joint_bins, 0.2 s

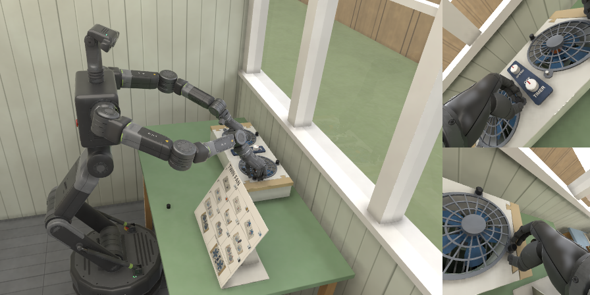R joints 74 34 -81 65 43 -67 69, 654 -298 919, 0 -1 -100, 87 -50 0, 29, tips 15 25 124, 24 69 125, 6 69 125, -10 41 65, -21 39 60. L joints 83 5 -99 52 64 -49 45, 653 -12 928, 0 0 -100, -97 25 0, 8, tips 16 -36 124, 24 -60 125, 6 -58 125, -10 -43 56, -22 -42 51. Torso joints 350. Base. Camera 18 -1624 2006, 28 79 -54, 96 -29 6

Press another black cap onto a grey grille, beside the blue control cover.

128 128 128 128 128 127 128 77 128 128 128 128 128 128 128 128 128 128 128 128 128 128 128 128 128 128 128 128 128 128 0 128 128 128 128 128 128 128 128 128 128 128 128 128 128 128 128 128 128 128
